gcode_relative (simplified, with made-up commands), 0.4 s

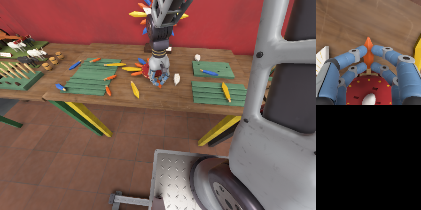R 737 235 899, -1 0 -100, -40 92 0, 7, tips 18 -9 145, 18 13 145, -18 12 145, -18 -11 145. Base. Camera 306 197 1299, 56 6 -83, 10 -100 0

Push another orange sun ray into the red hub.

G91 G1 X8.7 Y2.9 Z-0.2 A0.0 B0.0 C0.0 S0.0
